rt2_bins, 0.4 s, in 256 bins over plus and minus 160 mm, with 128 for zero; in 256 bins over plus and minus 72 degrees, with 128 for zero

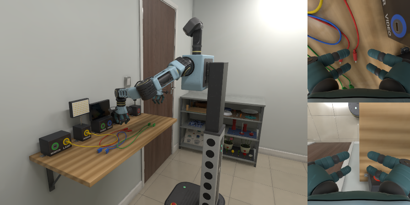R 393 -81 101, 0 0 -100, -2 100 0, 33, tips 19 -25 109, 19 24 109, -19 25 109, -19 -25 109. L 445 352 40, 0 0 -100, 91 -42 0, 33, tips 19 25 109, 19 -25 109, -19 -25 109, -19 25 109. Base. Camera -341 1280 472, 49 -85 -22, -87 -50 0

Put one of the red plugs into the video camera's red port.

0 128 128 128 128 128 128 180 128 128 128 128 128 128 128 128 128 128 128 128 127 128 121 128 128 119 198 128 124 127 128 134 126 128 133 126 128 122 126 128 128 128
